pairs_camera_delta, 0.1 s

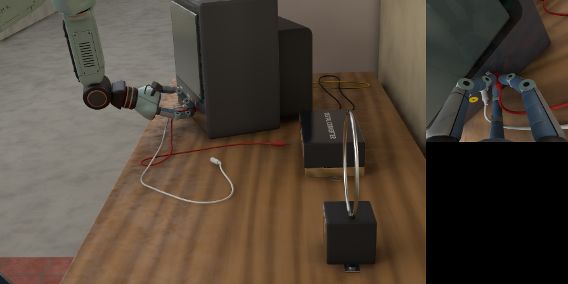R -65 -89 1704, 94 17 29, -20 98 9, 6, tips 0 -10 146, 8 7 146, -10 6 146. Base. Camera 569, -6 -93 -35

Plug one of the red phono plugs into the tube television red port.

position x=+6 y=-1 z=+3 rotation rx=-5.6 ry=+0.9 rz=-1.5 grip=+10 thumb thumb_x=+0 thumb_y=+20 thumb_z=-13 index index_x=-25 index_y=-16 index_z=-20 middle middle_x=+26 middle_y=-15 middle_z=-19 | base forward=+0 left=+0 turn_left=+0.0
